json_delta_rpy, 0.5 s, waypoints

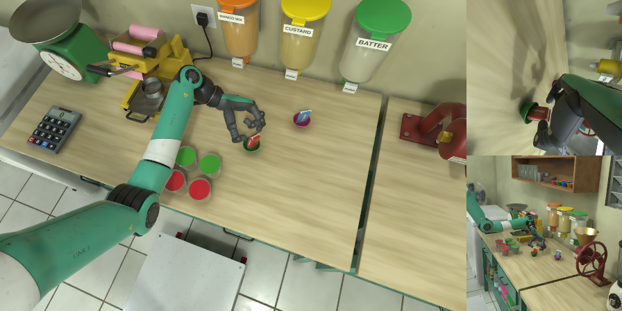R 620 -156 60, -55 -64 -54, 83 -48 -28, 29, tips 24 24 133, 24 93 135, 9 54 92. Camera 251 -293 827, 34 21 -92, 34 -94 -9

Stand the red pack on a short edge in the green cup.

{"arm": {"position": {"x": 37.3, "y": 44.2, "z": 56.6}, "rotation": {"roll": 0.0, "pitch": 0.0, "yaw": -0.1}, "thumb": {"thumb_x": 0.1, "thumb_y": -0.1, "thumb_z": -0.3}, "index": {"index_x": 0.5, "index_y": 0.5, "index_z": -0.3}, "middle": {"middle_x": 0.0, "middle_y": 0.4, "middle_z": 1.3}}}
